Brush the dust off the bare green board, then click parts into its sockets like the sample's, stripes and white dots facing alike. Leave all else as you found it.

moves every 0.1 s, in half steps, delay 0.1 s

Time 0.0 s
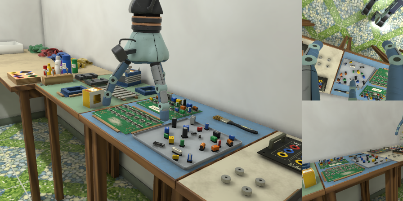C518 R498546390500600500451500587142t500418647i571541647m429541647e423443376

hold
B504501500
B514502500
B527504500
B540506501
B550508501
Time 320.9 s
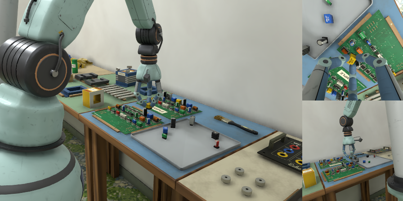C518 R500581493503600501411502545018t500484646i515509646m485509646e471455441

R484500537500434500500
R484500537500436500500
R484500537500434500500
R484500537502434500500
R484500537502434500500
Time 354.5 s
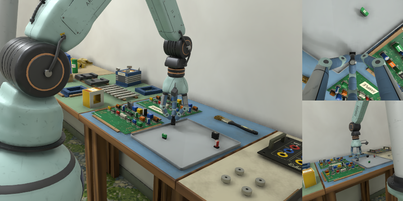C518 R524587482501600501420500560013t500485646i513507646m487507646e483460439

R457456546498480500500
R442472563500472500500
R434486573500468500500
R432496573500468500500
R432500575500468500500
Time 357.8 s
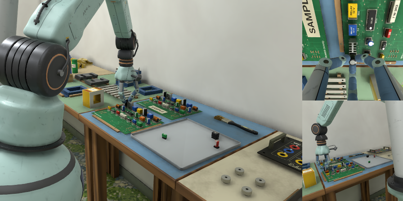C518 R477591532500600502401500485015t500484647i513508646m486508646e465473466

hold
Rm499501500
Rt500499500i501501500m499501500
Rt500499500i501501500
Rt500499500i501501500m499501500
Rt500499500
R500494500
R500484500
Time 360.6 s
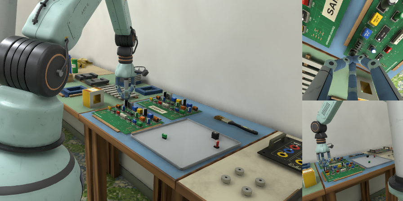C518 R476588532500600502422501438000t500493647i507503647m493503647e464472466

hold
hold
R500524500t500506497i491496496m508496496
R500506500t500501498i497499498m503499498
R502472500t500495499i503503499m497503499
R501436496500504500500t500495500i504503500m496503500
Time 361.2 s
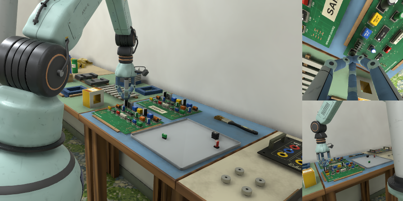C518 R476588532500600501422500438000t500492647i507503647m493504647e464470465

R498410486500510500500t500484500i514508500m486508500
R495408474500516500500t500475500i523513500m477513500
R492418457500528500500t500466500i530518500m469518500
R491430439500542500500t500463500i534520500m466520500
R488456419500554500500t500472500i527516500m473516500
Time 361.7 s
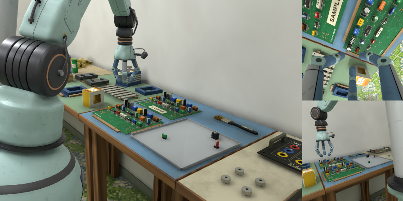C518 R475565524500600501412501452061t500459647i532519647m467519647e461456449

R485480405498564500500
R485494403498566500500
R485500403498566502500
R484502399498566502500
R484500399498566500500
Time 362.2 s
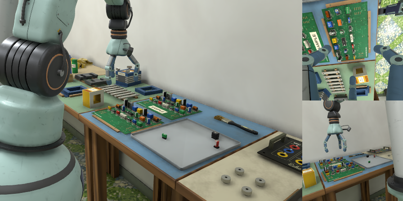C518 R471561498500600501401500511109t500438647i554531647m446532647e457445429

R484500399498568500500
R484502401498568500500
R486508409498562500500
R488514421498554500500
R491520447500538500500
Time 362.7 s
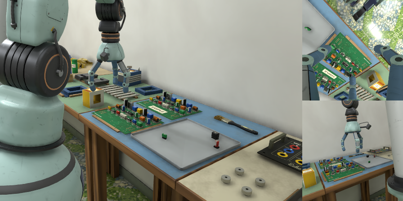C518 R468563472500600501425500566109t500438647i554531647m446532647e452439410

R494522468500522500500
R498514486
R499506496498502500500
hold
hold
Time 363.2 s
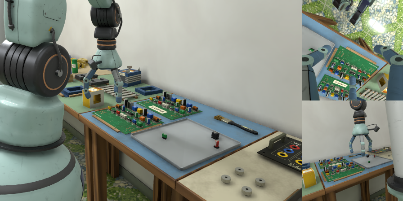C518 R467566466501600501435500576109t500438647i554531647m446532647e452439410

hold
hold
hold
hold
hold
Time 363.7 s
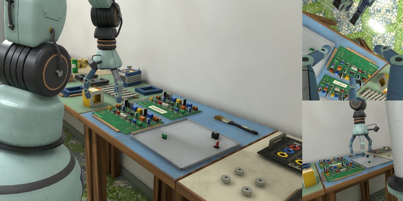C518 R467566466501600501435500576109t500438647i554531647m446532647e452439410

hold
hold
hold
hold
hold
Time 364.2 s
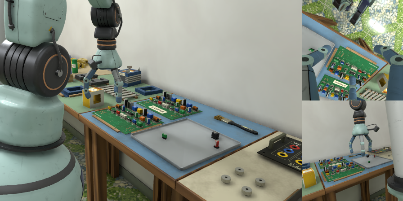C518 R467566466501600501435500576109t500438647i554531647m446532647e452439410

done
